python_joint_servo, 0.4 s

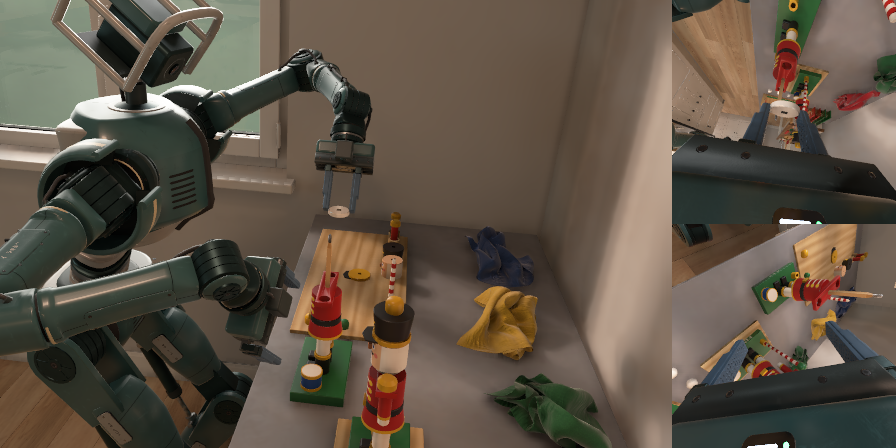R joints 132 100 -126 126 -63 65 -145, 356 -284 979, 26 63 -73, 10 73 67, 110. L joints 115 39 -103 110 128 -51 -30, 409 3 1056, -1 -64 -77, 100 -1 0, 38. Torso joints 345. Base. Camera 500 -1062 1501, -8 91 -41, 99 11 5
right.servo_j([2.302, 1.742, -2.196, 2.197, -1.106, 1.140, -2.527])
right.gripper.move(0.110)
left.servo_j([2.015, 0.675, -1.795, 1.912, 2.240, -0.885, -0.516])
left.gripper.move(0.038)
torso.move(0.345)
base.move(0.000, 0.000, 0.000)

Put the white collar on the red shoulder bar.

right.servo_j([2.303, 1.742, -2.195, 2.197, -1.106, 1.141, -2.525])
left.servo_j([2.030, 0.454, -1.771, 1.821, 2.214, -0.815, -0.378])
left.gripper.move(0.030)
